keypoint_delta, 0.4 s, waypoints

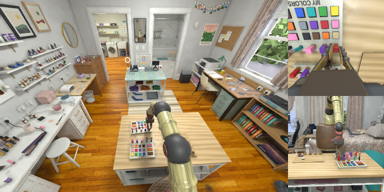R 67 1022 682, 0 100 -1, 99 0 13, 19. Base. Camera 1092, 0 61 79, 100 0 0

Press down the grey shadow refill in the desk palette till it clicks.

R499503500486500498517499502 B500500500
